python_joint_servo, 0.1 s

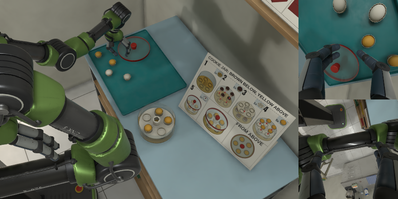R joints -5 79 126 -4 115 2, 276 -196 1496, 0 0 -100, 100 0 0, 126, tips 0 -75 146, 12 74 147, -12 74 147. L joints 40 35 58 -19 -111 -64, 512 577 884, 20 -19 -96, -93 27 -25, 41, tips 0 30 146, 12 -28 147, -12 -28 147. Torso joints 685. Base. Camera 501 -460 2037, 8 54 -84, 99 -17 -2
right.servo_j([-0.089, 1.385, 2.200, -0.063, 2.001, 0.042])
right.gripper.move(0.126)
right.move_thumb(0.000, -0.075, 0.146)
right.move_index(0.012, 0.074, 0.147)
right.move_middle(-0.012, 0.074, 0.147)
left.servo_j([0.698, 0.605, 1.012, -0.339, -1.939, -1.112])
left.gripper.move(0.041)
left.move_thumb(0.000, 0.030, 0.146)
left.move_index(0.012, -0.028, 0.147)
left.move_middle(-0.012, -0.028, 0.147)
torso.move(0.685)
base.move(0.000, 0.000, 0.000)

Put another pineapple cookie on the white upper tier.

left.servo_j([0.752, 0.595, 1.030, -0.552, -1.908, -1.460])
left.move_thumb(0.000, 0.029, 0.146)
